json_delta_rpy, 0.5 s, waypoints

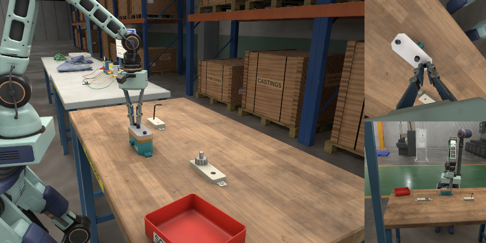R 416 31 99, 0 0 -100, -96 29 0, 11. Base. Camera 373 -1008 431, 20 93 -31, 98 -21 0

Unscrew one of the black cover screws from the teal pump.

{"arm": {"position": {"x": 1.6, "y": -0.8, "z": 0.1}, "rotation": {"roll": 0.1, "pitch": 0.0, "yaw": 66.5}, "grip": 0.06}, "base": {"forward": 0.1, "left": -0.2, "turn_left": 0.0}}
